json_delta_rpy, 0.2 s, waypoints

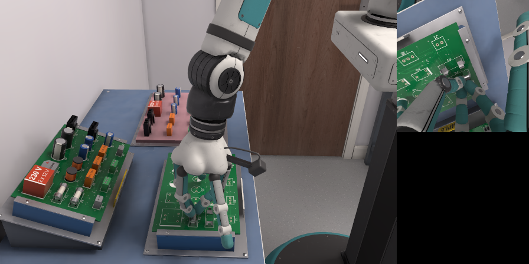R 493 341 58, 14 13 -98, 96 21 17, 0, tips 0 -7 147, 107 -35 135, 7 6 148, -6 5 149, -103 -33 137. Base. Camera 455 846 516, 5 -86 -51, -100 -5 -1

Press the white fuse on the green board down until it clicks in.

{"arm": {"position": {"x": -4.5, "y": -1.4, "z": 4.8}, "rotation": {"roll": -2.9, "pitch": 2.9, "yaw": -4.6}, "grip": 0.10, "thumb": {"thumb_x": 0.0, "thumb_y": -11.0, "thumb_z": 0.0}, "index": {"index_x": 4.2, "index_y": -1.1, "index_z": -4.2}, "middle": {"middle_x": 4.0, "middle_y": 8.0, "middle_z": -1.0}, "ring": {"ring_x": -4.0, "ring_y": 10.0, "ring_z": -1.0}, "little": {"little_x": -10.0, "little_y": -3.0, "little_z": -8.0}}, "base": {"forward": -0.1, "left": -0.2, "turn_left": 0.0}}
